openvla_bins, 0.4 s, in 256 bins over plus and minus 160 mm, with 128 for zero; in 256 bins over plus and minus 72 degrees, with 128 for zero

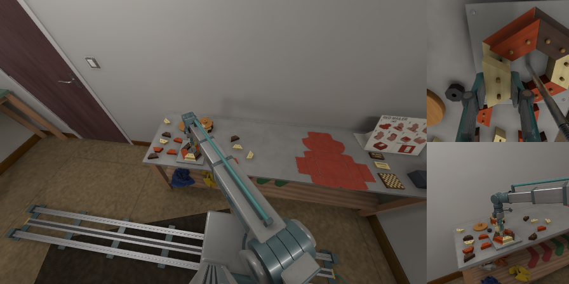R -148 -6 1038, 0 60 80, -13 79 -59, 32. Base. Camera 899, 0 -60 -80

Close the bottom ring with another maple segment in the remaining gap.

128 143 142 128 128 129 1 128 128 128
